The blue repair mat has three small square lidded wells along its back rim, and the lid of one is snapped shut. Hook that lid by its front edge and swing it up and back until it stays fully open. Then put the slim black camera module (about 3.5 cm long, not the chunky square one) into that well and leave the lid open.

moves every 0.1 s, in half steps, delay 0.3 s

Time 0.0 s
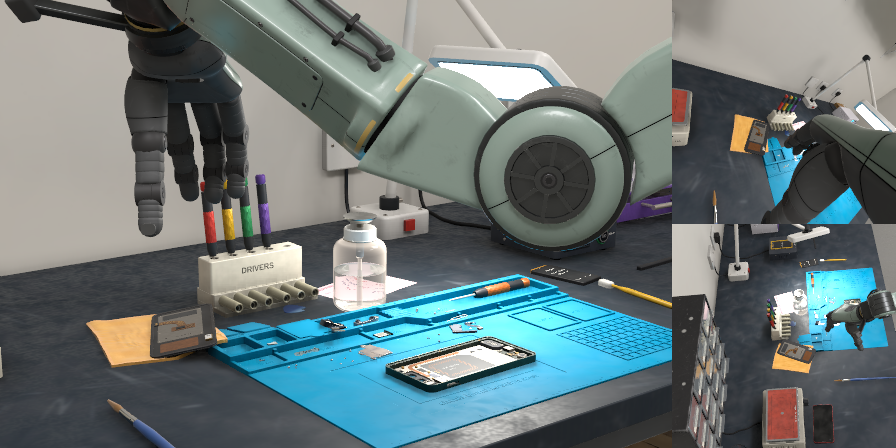C514 R466553488500600500517500599115t519487648i527625649m505626650r484626645e538536436

hold
Rm500498500
Ri497500500m500477498r500488501
Ri495500500m501448482r500451492
Ri493500499m502437455r502431465
Rm502456451r503443438
Rm502482466r504475446
R500500500r501495472
Rm500498492r500500492
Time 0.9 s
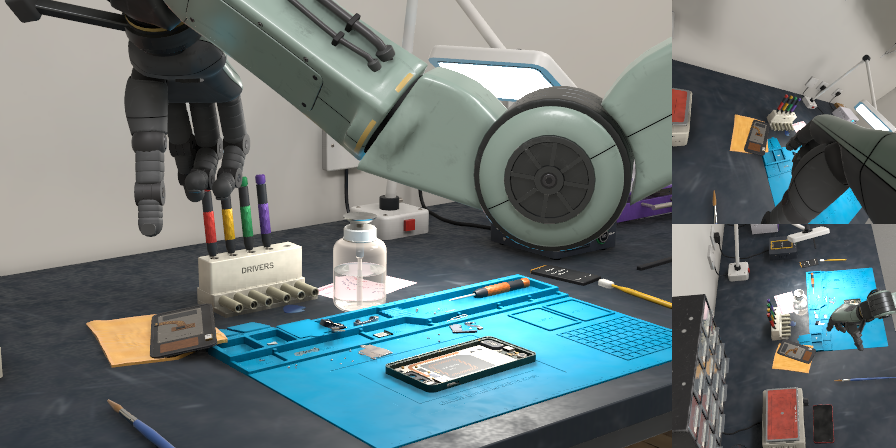C514 R466553488500600500517500599086t519487647i521622649m506562617r484561622e538536436

Ri500501500m500500494
R506504504500496500500t500503501i500497500m500500496
R511510513502492500500t500507501i500493500
R519516521504486500500t500510501i500491500
R524520527504482502500t500511500i500491500
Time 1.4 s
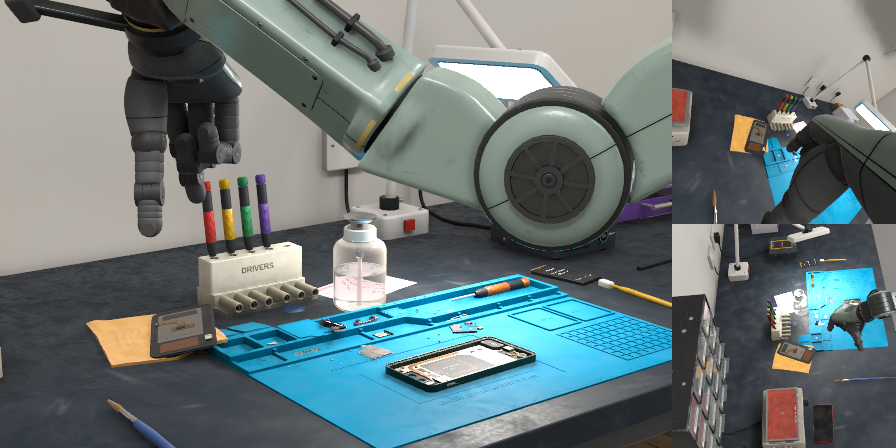C514 R466553488500600500517500599081t520487648i520621650m508553590r487549580e538536436

R526524530502482502500t500510500i500491500
R526524530502480500500t500510500i500490498
R526524532504480500500t500510500i500489492
R524526531504480502500t500510495i501490486
R526526532504480502500t501510488i502491484
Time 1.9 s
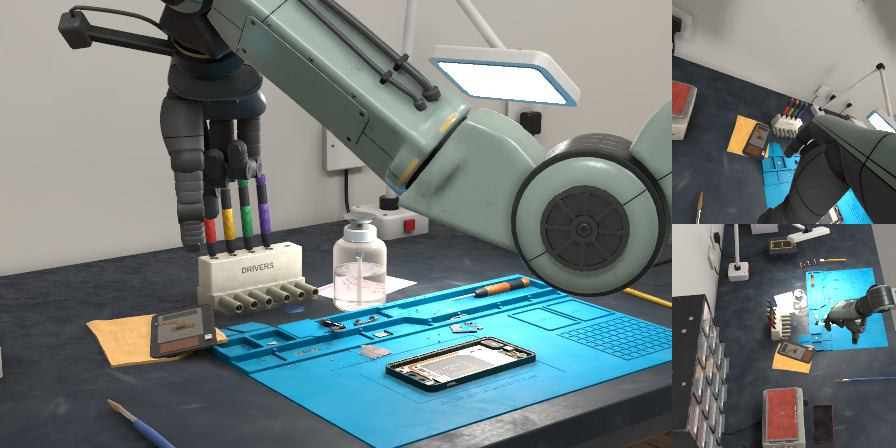C514 R472559495499600502502498600057t520503649i520606650m508553589r487549580e545545438

R526528532504480500500t501509484i502492489
R526528534504482500500t501507486i501496495
R526528534504482502500t501506491i500497499
R526530534504480502500t501505496i500496500
R526530534504480500500
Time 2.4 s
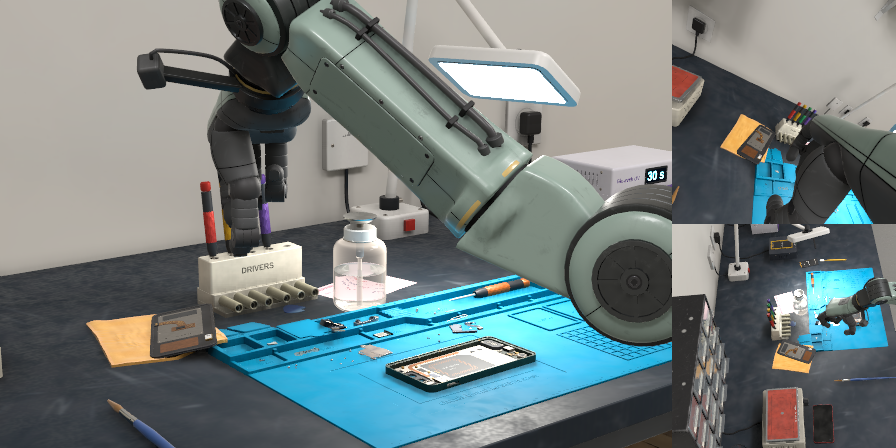C514 R479566503498600506482494598032t521520635i522588631m508553589r487549580e556555441

R526532536504480500500t500502500
R526534538504480502500t500502500
R526536538504482502500t500503500
R526536538504482502500t500502499i500498499r500500499
R526536538504482502500t500502500i500500499r500499500
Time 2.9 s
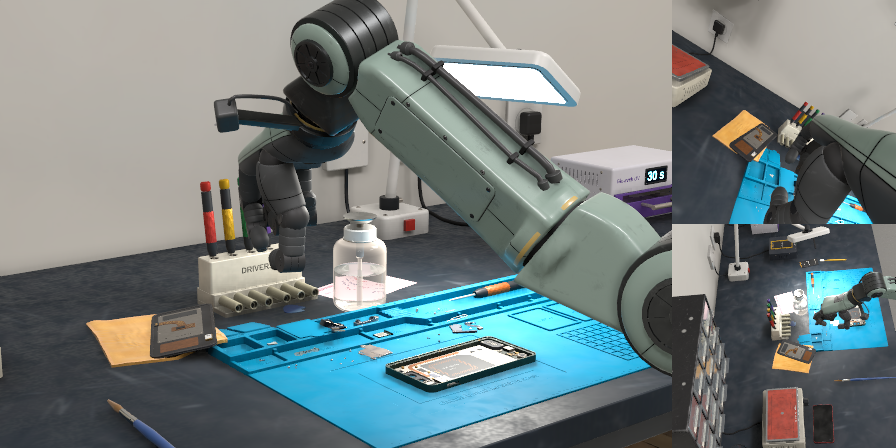C514 R486574513496600508464491593024t522526629i522584631m508553589r487549580e567562444

R524538537504484502500t500501500r500499500
R522540537502486500500i500501500
R520540537502488500500r500501500
R516538535502490502500
R510534529502494502500
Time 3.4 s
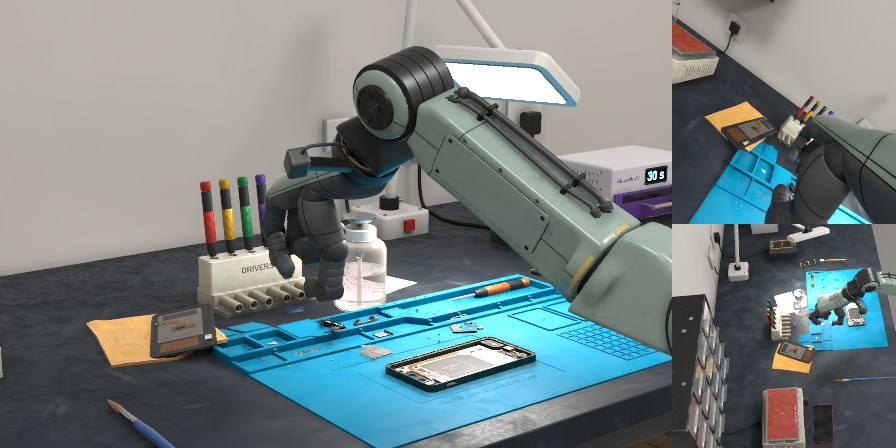C514 R493585524493599511449487585020t522529629i523584630m508552589r487548580e577567446

R507526520502496500500
R505520514
R502510508
R500504502
hold
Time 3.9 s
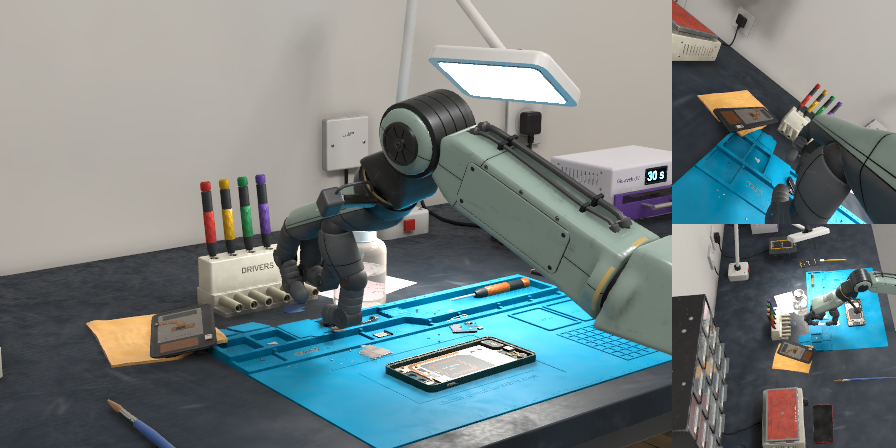C514 R496594532492599511443486581020t522529629i523584630m508552589r487549580e582568448

hold
R500500500
R498510502
R496520506
R494520508
R493514510
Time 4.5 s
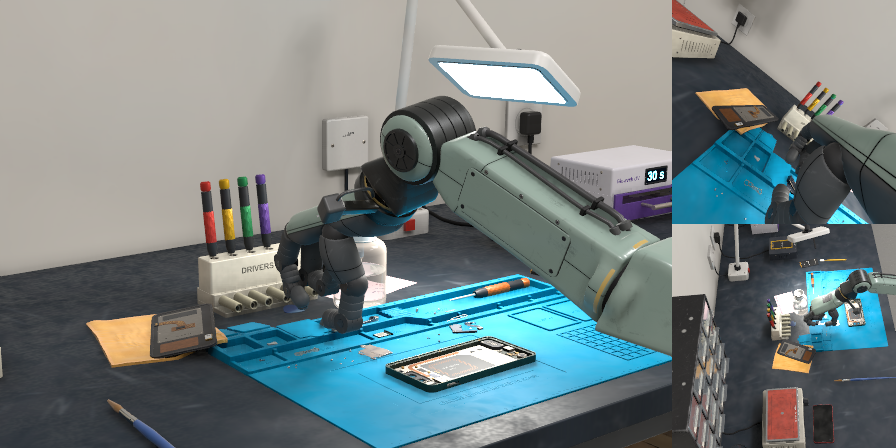C514 R496595532492599512443486581020t522529629i523584630m508552589r487549580e582569448

R493508510
R494502508
R496498506
R498496504
R498494504
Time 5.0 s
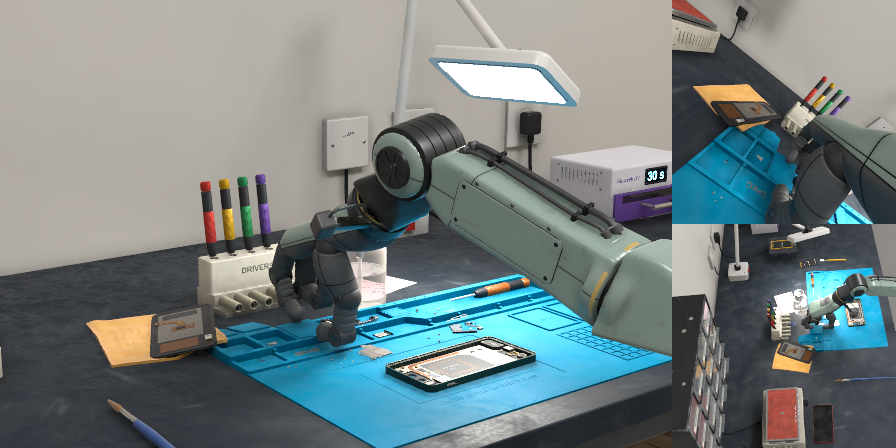C514 R494599535492599511443486581020t522529629i523584630m508552589r487549580e581568449

R498494504
R498490504
R498486502
R498486502
R498486504t501501499
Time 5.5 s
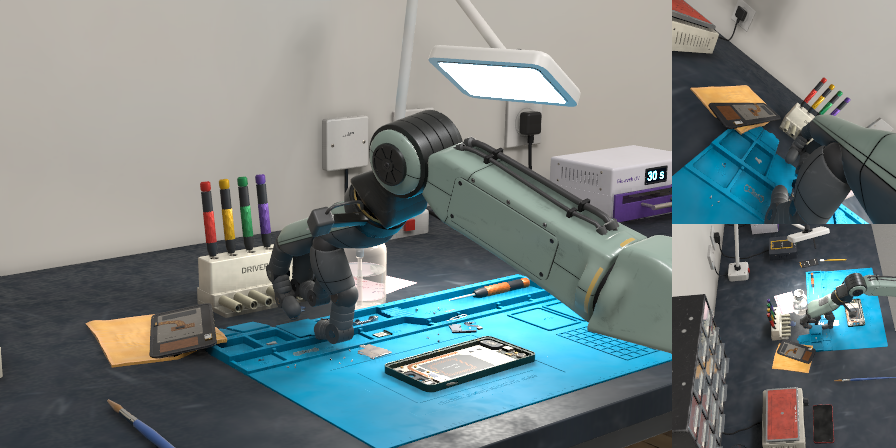C514 R494599536492599511443486581022t522528630i523584630m508552589r487549580e580567450

R496484506
R496482506
R494482508
R493482510
R491480512504500504500t500501500
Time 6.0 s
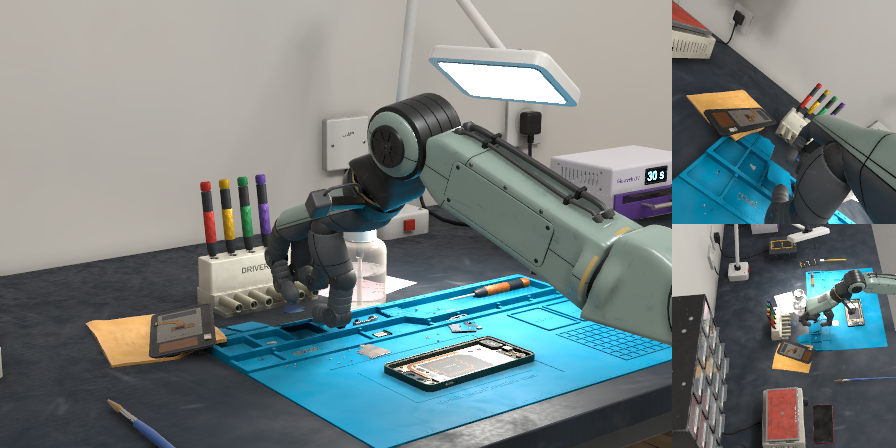C514 R493594536492599512443486581021t522528629i523584630m508552589r487549580e579566451

R491478514510500509500
R491478514515500511500
R489482515517500511500t500499500
R487488519517500511500
R485496521515500511500
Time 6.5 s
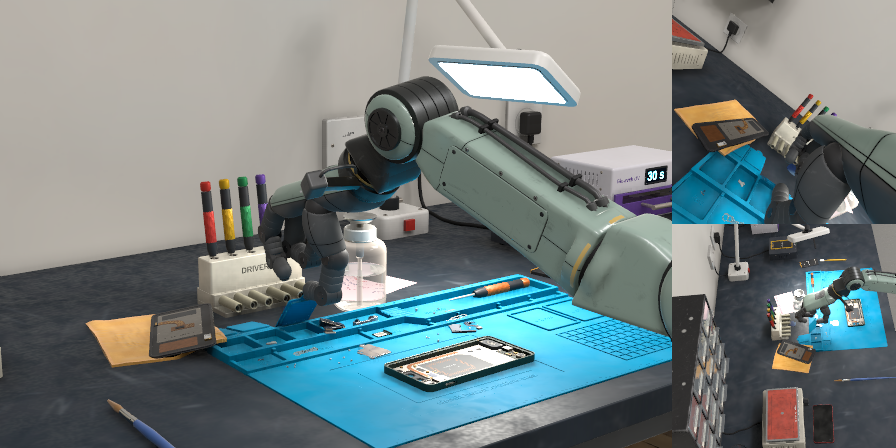C514 R491589540488598516444480580020t523529628i523584630m508552589r487549580e578565453

R483502521512500509500
R483504523508500506500
R485504523506500504500
R489506517
R493504510
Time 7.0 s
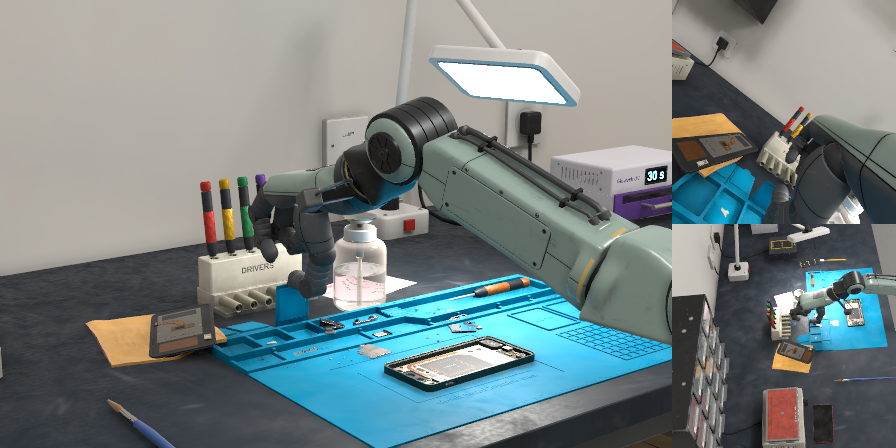C514 R486587546480593529446464576021t523528628i523584630m508552589r487549580e579566452

hold
hold
hold
hold
hold
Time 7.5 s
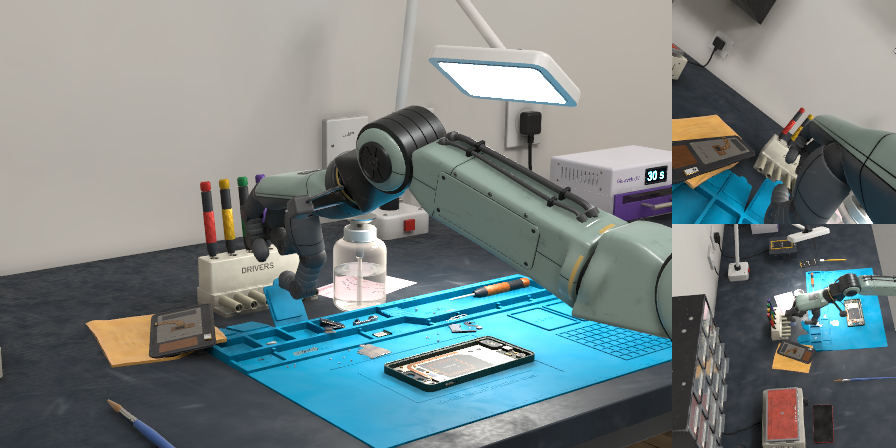C514 R484588549478593531446462576021t523528628i523584630m508552589r487549580e577564454

hold
hold
R510500499502492496500
R520500495507484490500t499504501i500497501
R528502494509476486500t500501500i500499500
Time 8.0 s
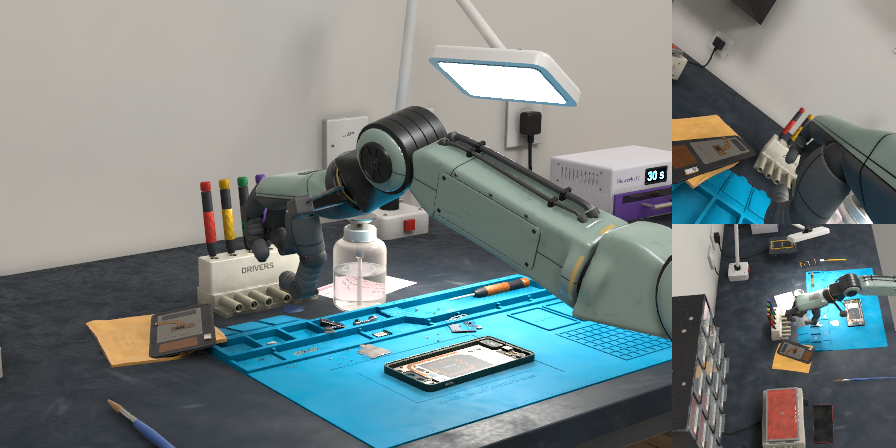C514 R484588549478593531446462576021t523528628i523584630m508552589r487549580e577564453

R532502494511472485500t500507498i501493498m500500498r500500498
R534504494511470485500t500501500i500498500m500500501r500499500
R532504494511470485500t500501500i500498500m500500501
R532506496511470485500t501505499i501494499m500500498r500500498
R530508496511470483500t500500501i500500501m500501500r500501500
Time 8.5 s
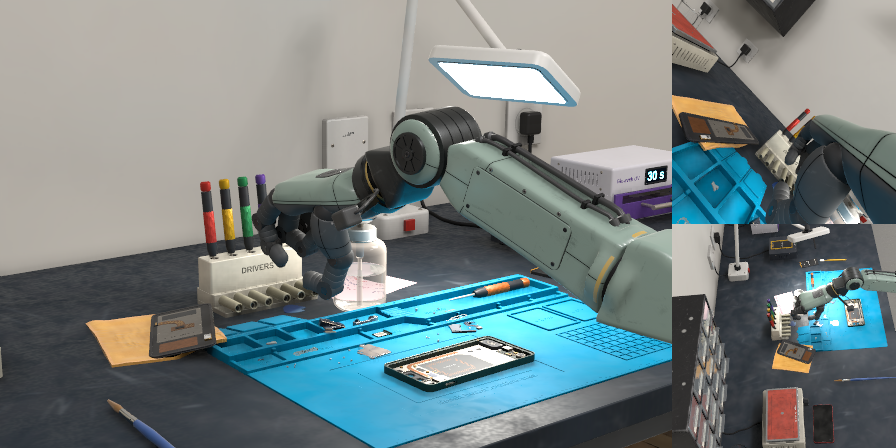C514 R491588548482592534429464560014t522533628i523579629m508552588r487549579e582567453

R530508498511470483500t500499501m500500501r500500501
R528508498511470485500
R526508499509470484500
R526510501509470482500
R524512503511470483500
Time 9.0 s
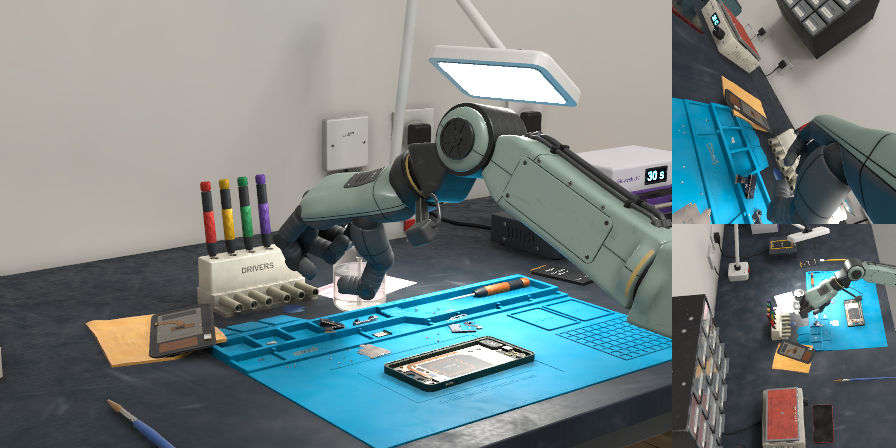C514 R499590547486591540410471533013t522534629i523579631m508553589r487548579e588569453

R522514503511470483500
R520512505511472483500
R516512507511472485500
R514514509509474486500
R510514509507478488500
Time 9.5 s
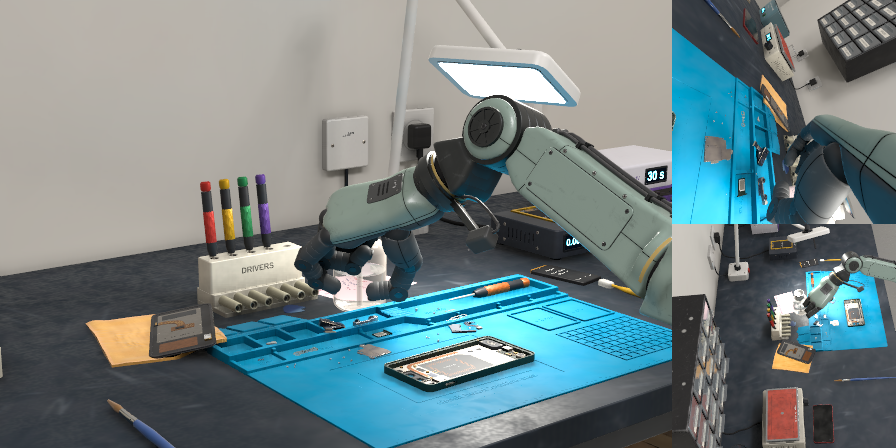C514 R506593547488588546401485503014t522533629i523579631m508552590r487548580e590568456

R506510506505484490500
R504506504504490494500
hold
hold
hold
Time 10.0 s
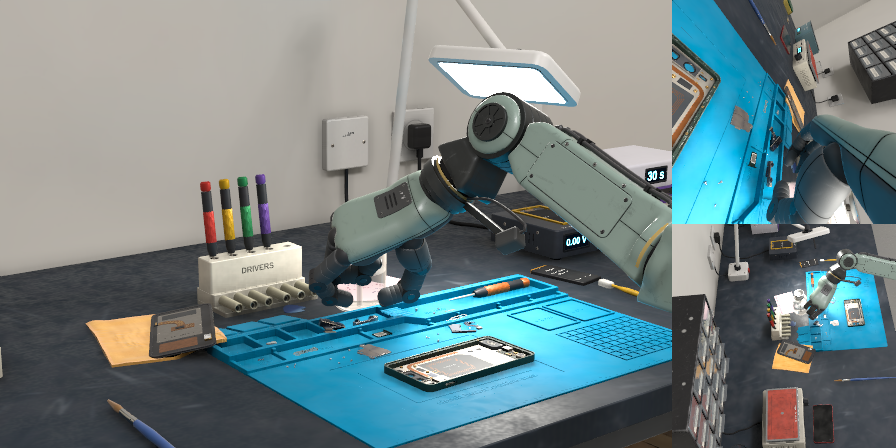C514 R509596550488586550402497482014t522533629i523579631m508552590r487548580e590566460

R502510500498500498500
R502520498496500498500
R500518498
R500512498
hold
hold
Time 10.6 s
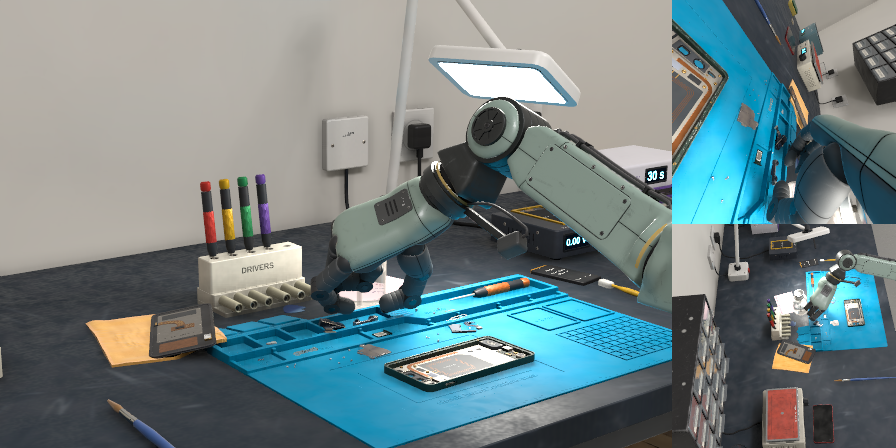C514 R509599549489586549402498481014t522533629i523579631m508552590r487548580e590566461

hold
R500502502t500503500i500496500
R498502504t501505500i501495500
R496502504500498500500i501494500
R494500506500494500500
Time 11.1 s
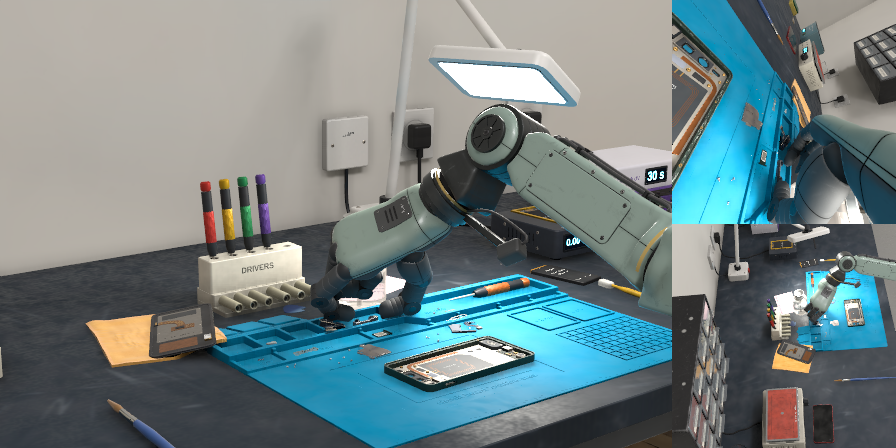C514 R509600549489587549402498481014t522533629i523579631m508552590r487548580e590566461

R494500506500486498500
R496498506502478498500t500501500
R494498506500476500500
R494500504500480500500t500501500
R498500500500498500500t500501499i500497498m500500499
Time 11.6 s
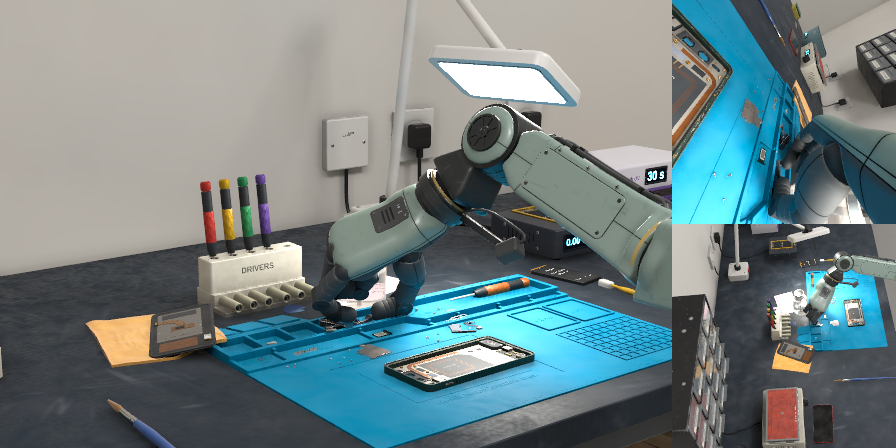C514 R508600550487587548403499476006t523538629i524573631m508552590r487548580e589564463

R504500498500516498500t500506497i501490496m500500496r500500497
R504500498500516498500t501509496i502490495r500500496
Rt500499501i500503501m500500502r500500501
Rm500500503
Rt499495503i498507503
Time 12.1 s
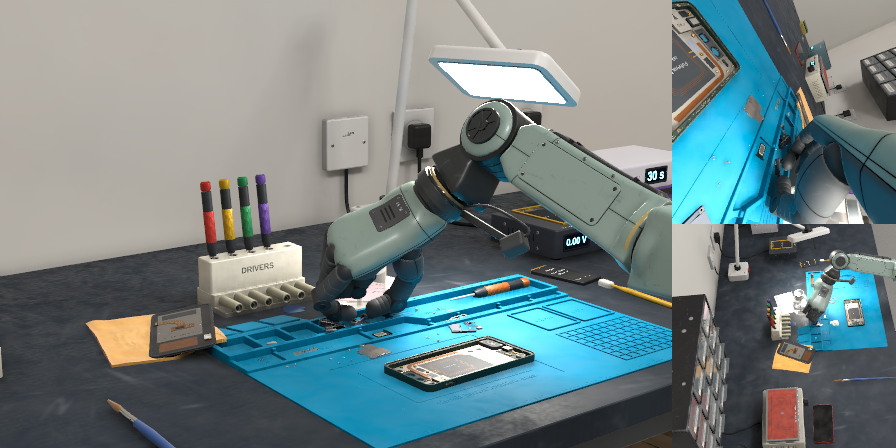C514 R507600551484587547405500469001t522541627i525569629m508552588r487548579e588562465

hold
Rt500499501
R504498502
R506498504502500502500
R506500504508504504500
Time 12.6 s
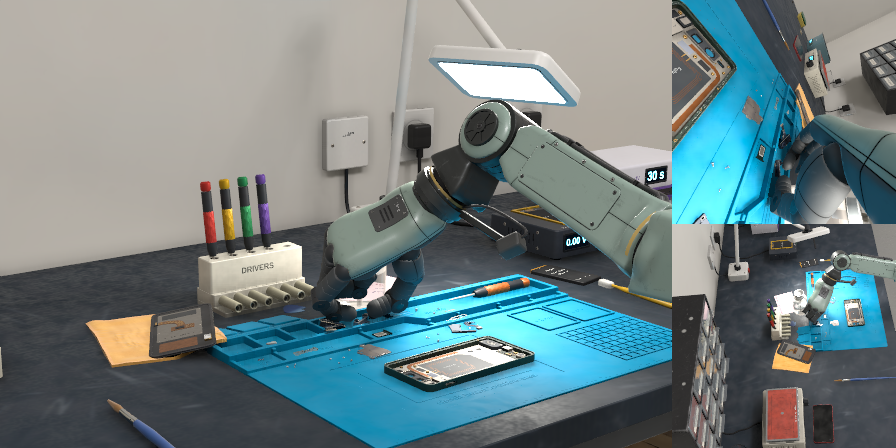C514 R507600551486587548404500471003t522540629i524572630m508552589r487548580e588563465

R506500502512506507500
R504500498508504506500
hold
hold
hold
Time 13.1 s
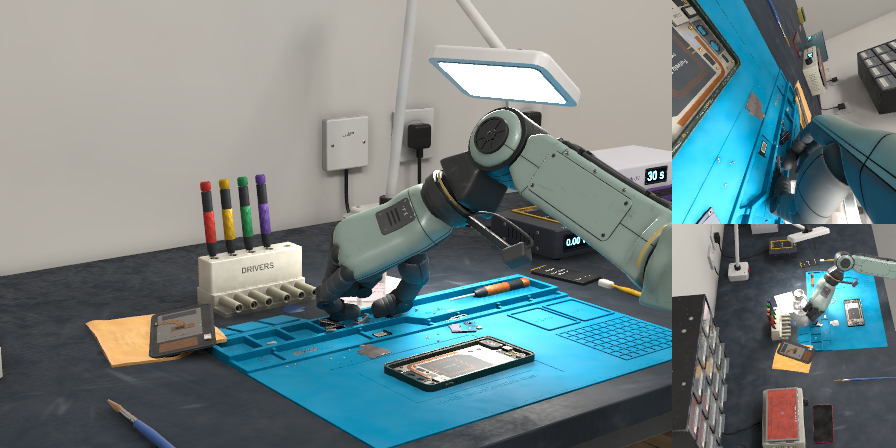C514 R509600552484583553403498474003t522540629i524572630m508552589r487548580e590565462

R500500500500504500500t500504500i500497501
R502500500502506500500t500506500i501496501
Ri501495500
R500500500500502500500t500504500i501494500
Rt500503500i500495500
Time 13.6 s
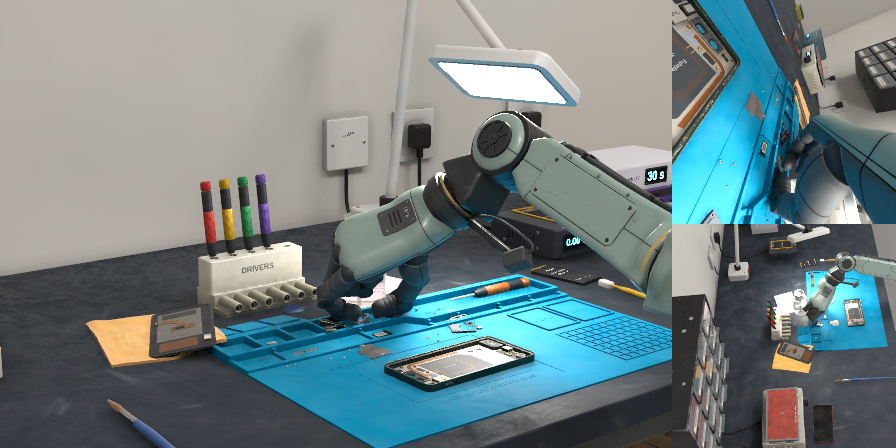C514 R509600552485583554403497476000t522542629i524571631m508552589r487548580e591566461

Rt500499500i500499500
Rt500502498i500498498m500500499r500500499
R500500500t501503497i501497497m500500496r500500496
Rt500502498i500499499
R500494500t501503498i500498499m500500496r500500496
